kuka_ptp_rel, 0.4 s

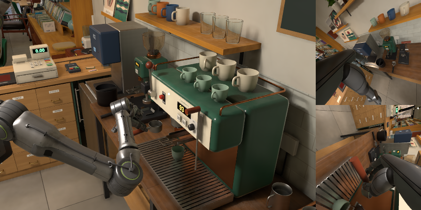R joints 10 59 121 42 -72 -35, 599 -534 212, 42 -56 -71, 68 71 -16, 15, tips 19 38 147, 30 73 149, 7 69 148, -12 51 67, -26 50 61. L joints 120 8 38 14 -117 26, 710 -30 776, 0 0 -100, -100 0 0, 114, tips 18 13 147, 25 -124 148, 5 -124 149, -15 -125 145, -33 -123 122. Torso joints 877. Camera -573 -1006 978, 84 29 -45, 32 -95 -1

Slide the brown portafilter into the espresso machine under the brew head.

R: PTP_REL {A1 -11.26, A2 16.84, A3 5.27, A4 3.81, A5 10.57, A6 12.35}
R: GRIP(0.5)
L: PTP_REL {A1 0.00, A2 0.06, A3 -0.24, A4 0.02, A5 0.19, A6 -0.08}
